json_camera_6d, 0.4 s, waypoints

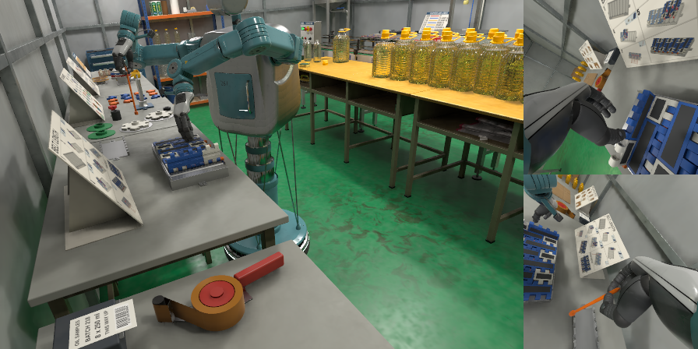R -522 -381 1359, 3 93 37, -27 37 -89, 0, tips 18 36 106, 19 53 108, 7 45 62. L -238 -127 1161, 25 90 37, -1 -38 93, 36, tips 15 -22 125, 21 -73 125, 4 -73 125. Base. Camera 1365, -8 -90 -43
{"right": {"position": [-0.522, -0.381, 1.359], "rotation": [0.963, 0.072, -0.261, -0.269, 0.368, -0.890], "gripper": 0.000, "thumb": [0.018, 0.036, 0.106], "index": [0.019, 0.053, 0.108], "middle": [0.007, 0.045, 0.062]}, "left": {"position": [-0.238, -0.127, 1.161], "rotation": [-0.968, 0.237, 0.084, -0.011, -0.376, 0.927], "gripper": 0.036, "thumb": [0.015, -0.022, 0.125], "index": [0.021, -0.073, 0.125], "middle": [0.004, -0.073, 0.125]}, "base": [0.000, 0.000, 0.000]}

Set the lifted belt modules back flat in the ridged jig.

{"right": {"position": [-0.521, -0.381, 1.359], "rotation": [0.963, 0.072, -0.261, -0.269, 0.368, -0.890], "gripper": 0.000, "thumb": [0.019, 0.039, 0.105], "index": [0.019, 0.050, 0.105], "middle": [0.007, 0.045, 0.062]}, "left": {"position": [-0.237, -0.123, 1.161], "rotation": [-0.947, 0.246, -0.209, -0.282, -0.318, 0.905], "gripper": 0.037, "thumb": [0.016, -0.021, 0.125], "index": [0.021, -0.073, 0.126], "middle": [0.004, -0.073, 0.125]}, "base": [0.000, 0.000, 0.000]}
